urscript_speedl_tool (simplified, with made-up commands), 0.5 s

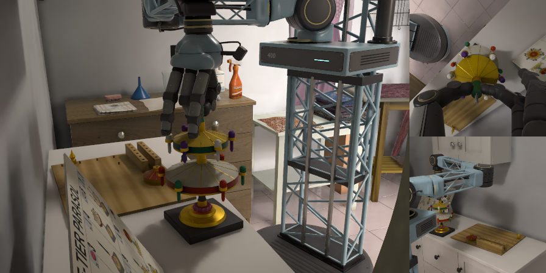R -13 219 846, 0 100 0, -43 0 -90, 11, tips 0 -20 157, 30 95 176, 0 14 158, -30 95 176. Base. Camera 1283, -1 30 95, 100 2 0

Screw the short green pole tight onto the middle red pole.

speedl(in_tool([-0.003, 0.000, 0.000, -0.01, 0.00, 1.50]), a=5)
rq_move(255)
set_thumb([0.000, 0.000, 0.000])
set_index([0.000, 0.000, 0.000])
set_middle([0.000, 0.000, 0.000])
set_ring([0.000, 0.000, 0.000])
set_base([0.000, 0.000, 0.000])
